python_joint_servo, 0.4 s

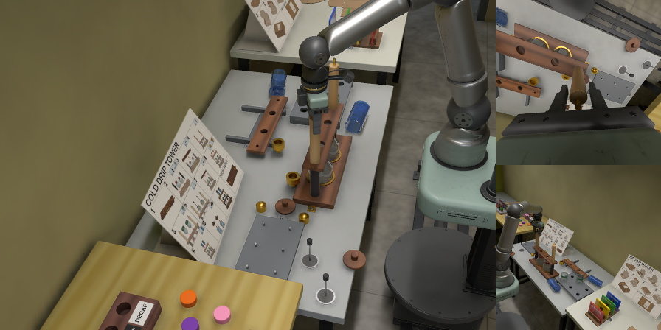R joints 13 13 47 103 -10 69 -168, 435 208 294, 0 0 -100, -42 91 0, 40. Torso joints 418. Camera 178 1348 1217, 28 -69 -67, -95 -30 -8
arm.servo_j([0.227, 0.225, 0.824, 1.792, -0.175, 1.199, -2.930])
arm.gripper.move(0.040)
torso.move(0.418)

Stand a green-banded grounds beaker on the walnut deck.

arm.servo_j([0.218, 0.224, 0.813, 1.792, -0.172, 1.199, -2.875])
arm.gripper.move(0.000)
